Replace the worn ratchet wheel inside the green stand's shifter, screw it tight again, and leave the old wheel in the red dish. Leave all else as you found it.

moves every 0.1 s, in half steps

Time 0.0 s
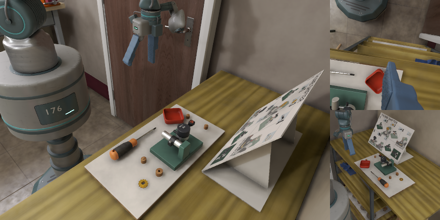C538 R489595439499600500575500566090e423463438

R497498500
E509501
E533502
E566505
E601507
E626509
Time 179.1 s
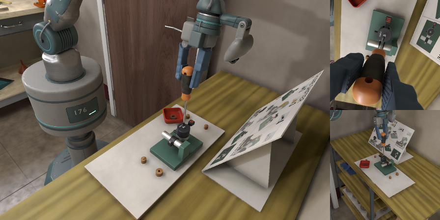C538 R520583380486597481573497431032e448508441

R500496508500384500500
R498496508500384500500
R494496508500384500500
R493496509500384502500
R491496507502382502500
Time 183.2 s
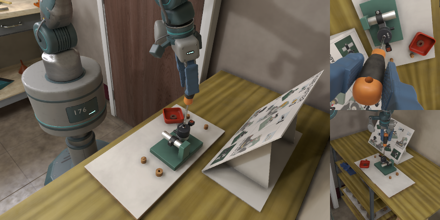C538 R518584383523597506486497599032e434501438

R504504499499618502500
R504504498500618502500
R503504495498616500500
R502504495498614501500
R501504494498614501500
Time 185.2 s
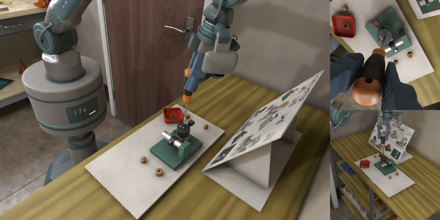C538 R519585380477597499496498400032e455517433

R496486498498496500500
R498484498498484500500
R498488502498464500500
R502494504498432500500
R504496504500402500500
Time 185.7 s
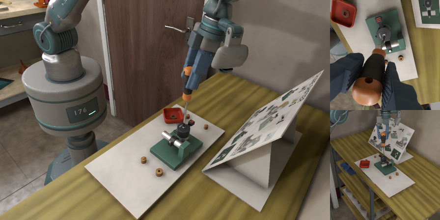C538 R520583379479597490532497405032e453514436

R503496505500386500500
R501496507500384500500
R501494508500384500500
R499496508500384500500
R497496506500384500500
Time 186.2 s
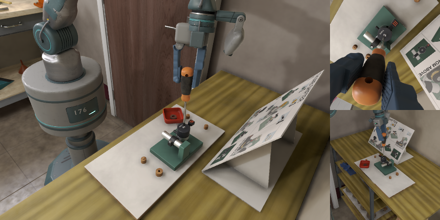C538 R521583381498597476598497481032e443503444

R496496507502384501500
R494496506502382502500
R493498507500382502500
R490496505500386500500
R490496505500388500500
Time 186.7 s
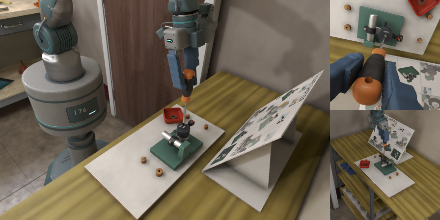C538 R519583383519597487565497576032e433498446

R492496503501386501500
R489498502499384503500
R489498500499382503500
R490496500500382500500
R490498498500384500500
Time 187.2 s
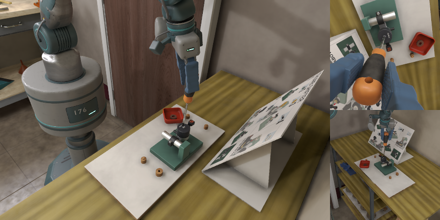C538 R518582383520597510466497594032e433500439

R490498498500384500500
R493498496499382502500
R494498495499382502500
R496498495498384501500
R497498495500388500500
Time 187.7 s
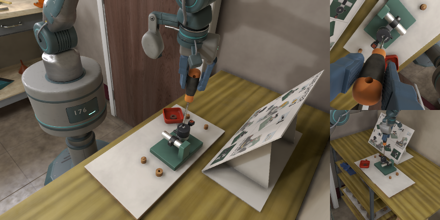C538 R516583381501597523401497517032e443510430

R498498494500412500500
R498498496500442500500
R496496500500472498500
R498496502500490498500
hold
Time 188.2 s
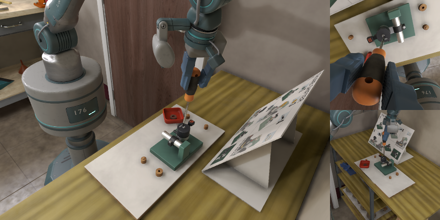C538 R516583380493597522402497479032e448515428

hold
R499498504
R503498507
hold
hold
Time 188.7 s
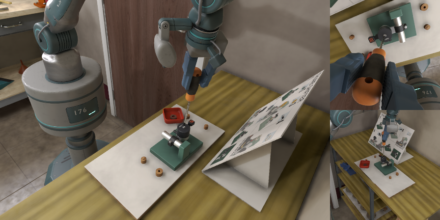C538 R517583381493597522402497480032e449515428

hold
R496502501
R496506501
R498508502
R498508500498502500500
R498506502500516500500
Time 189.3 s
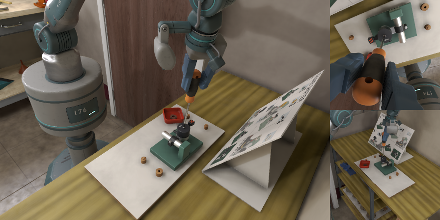C538 R517584381493597522402497480032e449515428

R498506502500536500500
R497504504500568500500
R497504506498598500500
R498504506498614500500
R501504506500618500500
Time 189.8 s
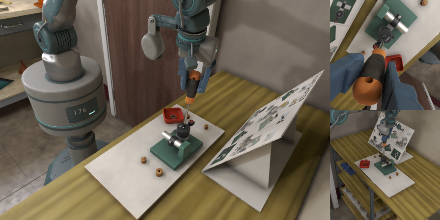C538 R517585382508597521411498545032e442508431

R502504504500618500500
R502504503500618500500
R504504501500618500490
R504502500500618500500
R504502499500618500500
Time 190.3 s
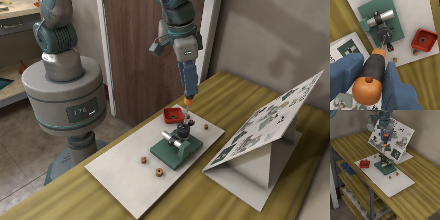C538 R519585383523597504496497600032e433500440

R504502498498618500500
R503502495498616500500
R502502495500610500500
R496496501500486500500
hold
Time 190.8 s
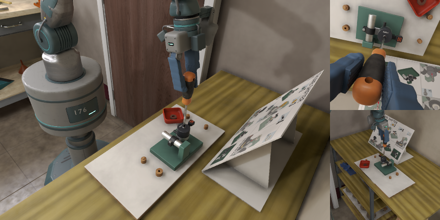C538 R520585383518598488565498576032e433498445

hold
R497498502
hold
hold
R498500501
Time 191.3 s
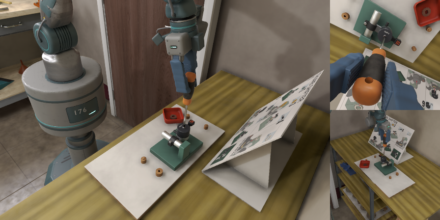C538 R520585383521597491550497586031e432498444

R499502503498500501500
R499502503498510501500
R498504501498520501500
R497504499500526500500
R499504498500526500500
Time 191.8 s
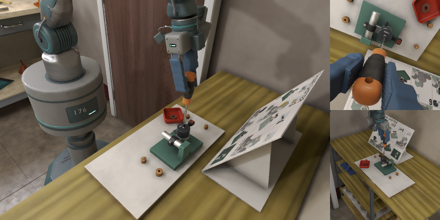C538 R520585383519597488560498580031e433498445

R499504498500526500500
R499504498500528500500
R499504498500530500500
R499504499500530500500
R499504499500530500500
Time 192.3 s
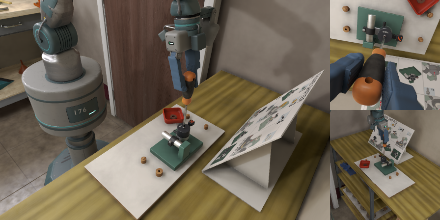C538 R520585383516597484576498565031e434498445

R497504497500530500500
R497504498500530500500
R497504498500530500500
R496504500500522500500
hold
